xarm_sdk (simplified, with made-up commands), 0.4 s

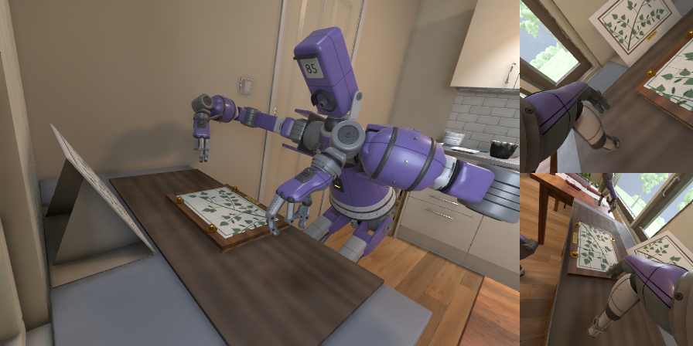R 481 -333 130, 0 0 -100, 36 93 0, 96, tips 15 -11 123, 24 105 124, 6 105 125, -10 40 66. L 499 240 120, 0 0 -100, -100 8 0, 59, tips 15 -10 124, 24 -84 126, 6 -84 125, -10 -40 66. Base. Camera 838 597 383, -54 -79 -30, -84 54 11
right.set_servo_cartesian([481.4, -332.6, 130.1, 180.0, -0.3, 159.0])
right.set_gripper_position(850)
right.move_thumb(15.1, -11.2, 123.3)
right.move_index(23.6, 105.2, 124.5)
right.move_middle(6.4, 105.2, 125.4)
right.move_ring(-9.9, 39.9, 65.9)
left.set_servo_cartesian([499.0, 240.4, 120.3, -179.9, 0.0, -94.8])
left.set_gripper_position(522)
left.move_thumb(15.0, -9.7, 124.4)
left.move_index(23.7, -83.6, 125.6)
left.move_middle(6.1, -83.7, 125.2)
left.move_ring(-9.7, -39.9, 65.8)
base.move(0.0, 0.0, 0.0)

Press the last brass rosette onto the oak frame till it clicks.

finish()
